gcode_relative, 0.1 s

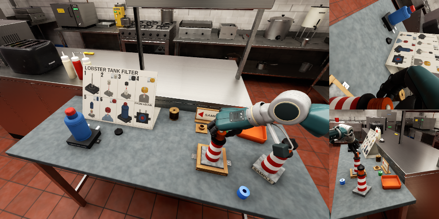R 488 -192 997, 36 -5 -93, 18 98 1, 26, tips 15 26 124, 24 67 125, 6 67 125, -11 43 56, -22 42 51. Base. Camera 138 -2 1397, 77 3 -64, 3 -100 0

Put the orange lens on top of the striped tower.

G91 G1 X-0.2 Y-0.2 Z-1.4 A0.0 B0.0 C0.0 S11.0
